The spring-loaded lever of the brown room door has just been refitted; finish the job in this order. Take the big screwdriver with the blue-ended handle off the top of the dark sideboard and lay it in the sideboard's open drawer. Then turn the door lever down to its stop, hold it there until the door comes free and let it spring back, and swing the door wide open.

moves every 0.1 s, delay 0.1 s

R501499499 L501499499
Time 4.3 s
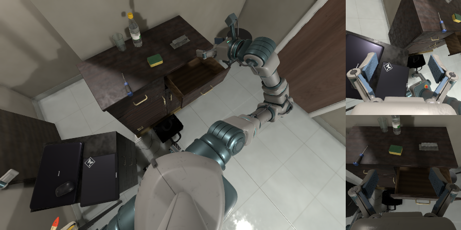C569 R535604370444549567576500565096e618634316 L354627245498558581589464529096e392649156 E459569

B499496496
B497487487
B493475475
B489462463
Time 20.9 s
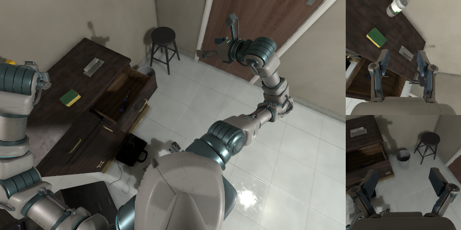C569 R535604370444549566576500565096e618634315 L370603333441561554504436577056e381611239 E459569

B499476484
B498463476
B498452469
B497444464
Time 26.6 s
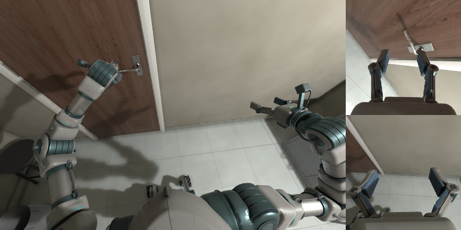C555 R606607318494549587600500506096e640638225 L452607387485561578550437559056e404615305 E496554

E622451
E593462
E557477
hold
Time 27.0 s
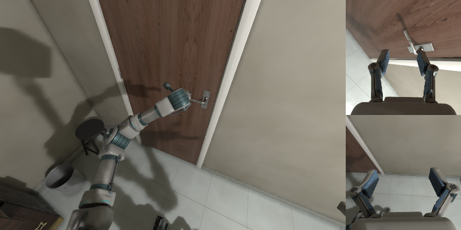C544 R632610261533549581593500462096e622641163 L524610390520561577571437532056e444618337 E522544

hold
hold
hold
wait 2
L503505505500498496496
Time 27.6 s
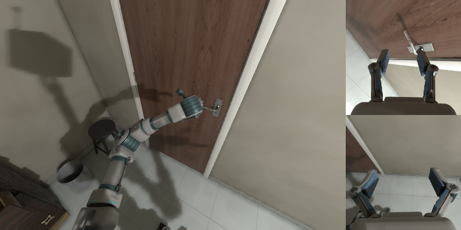C543 R633611256536549579591500459096e619641158 L529610389523561576572437529056e448618339 E524543

L507512512500496491500
L511518519500494487500
L513521522501492485500
L514524523501491484500
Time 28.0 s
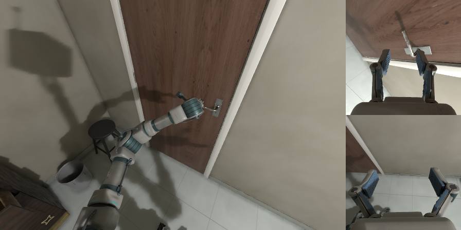C543 R633611256536549579591500459096e619641158 L534616396526558577560427534052e451625339 E524543

L514524524501492483500
L514523524501492483500e509513498
L514523524501492484500e510508498
L514522526501493487500e514506497
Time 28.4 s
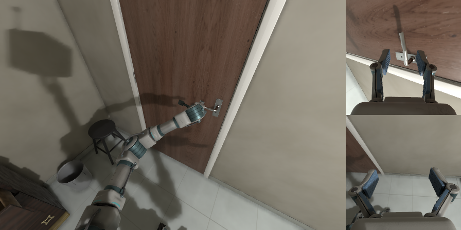C543 R633611256536549579591500459096e619641158 L540627406529550581536415540052e455631338 E524543

L513521528501495490500e516500498
L510518528e517497498
L508513525e519496497
L506509519e517494497
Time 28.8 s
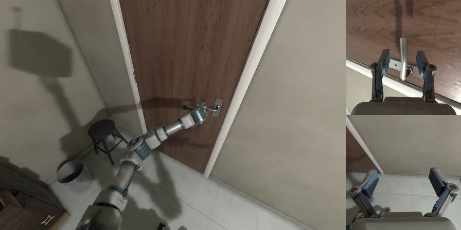C543 R633611256536549579591500459096e619641158 L546636417529547584524412541052e460631337 E524543

L503505513e512491498
L500501506e506493499
hold
hold
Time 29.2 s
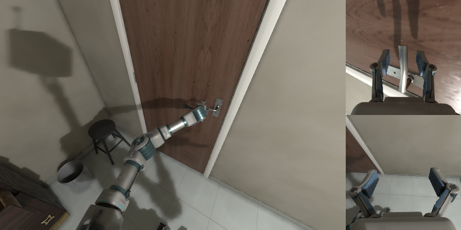C543 R633611256536549579591500459096e619641158 L548639424529546584524412541052e464628336 E524543

L498498500500500499460
L498499500500500499460
L498499499500500500460
L499498499500500500460
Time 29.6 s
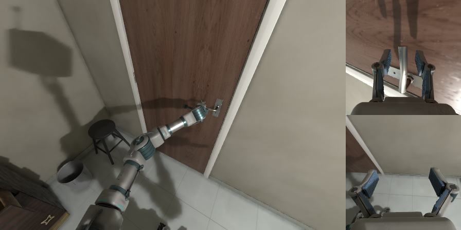C543 R633611256536549579591500459096e619641158 L548639424530546584523412541042e464628337 E524543

L499498499500500500476
hold
hold
hold
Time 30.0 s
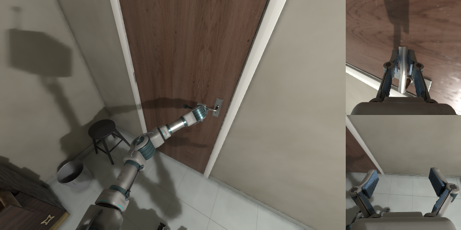C543 R633611256536549579591500459096e619641158 L548639424529547583522412541016e464628337 E524543

L499504499499501498500
L500510499497501494500
L501518498494501490500
L503525498492501487500
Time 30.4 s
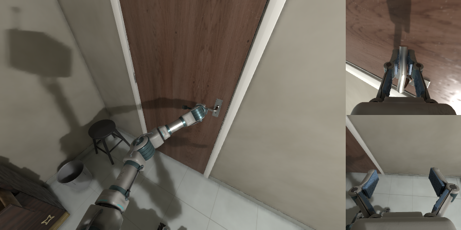C543 R633611256536549579591500459096e620641159 L548641424534547581512412546015e463631337 E524543

L506528497491501487500
L508528496491501487500
L510527494490501487500
L512526493490501488500
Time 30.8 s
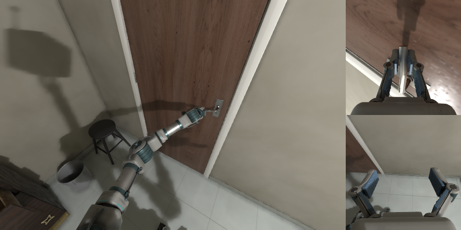C543 R634611257536549579591500459096e620641159 L550648423545547576493417555017e462636337 E524543

L514525492491502488500
L516524491491502488500
L516522490492502491500
L515519490494501494500
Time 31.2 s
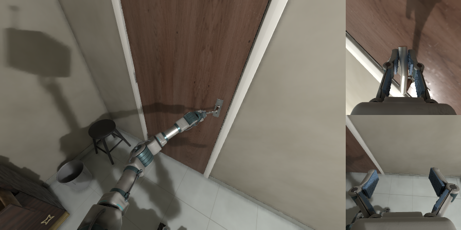C543 R634610256536549579591500459096e621641158 L555654421557544569474430566018e463644335 E524543

L513515491496501498500
hold
hold
hold
